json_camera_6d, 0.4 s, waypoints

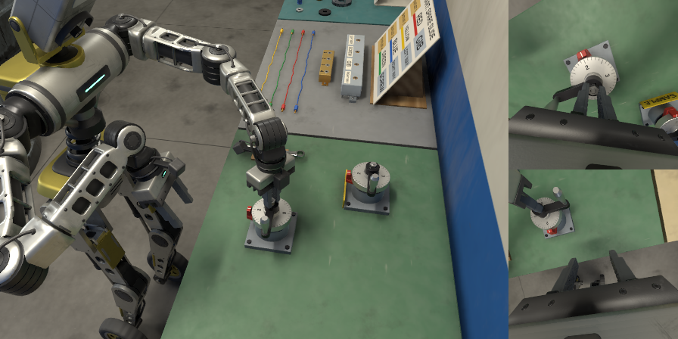R -157 87 922, 41 70 58, -23 70 -68, 58. L 42 73 1041, 5 70 71, 74 -50 45, 16. Base. Camera 1780, -4 -70 -71
{"right": {"position": [-0.157, 0.087, 0.922], "rotation": [0.883, -0.147, -0.445, -0.227, 0.697, -0.680], "gripper": 0.058}, "left": {"position": [0.042, 0.073, 1.041], "rotation": [-0.676, -0.500, 0.541, 0.735, -0.504, 0.453], "gripper": 0.016}, "base": [0.000, 0.000, 0.000]}

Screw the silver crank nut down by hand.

{"right": {"position": [-0.157, 0.087, 0.922], "rotation": [0.883, -0.147, -0.445, -0.227, 0.697, -0.680], "gripper": 0.058}, "left": {"position": [0.042, 0.073, 1.041], "rotation": [-0.628, -0.532, 0.569, 0.777, -0.470, 0.418], "gripper": 0.027}, "base": [0.000, 0.000, 0.000]}
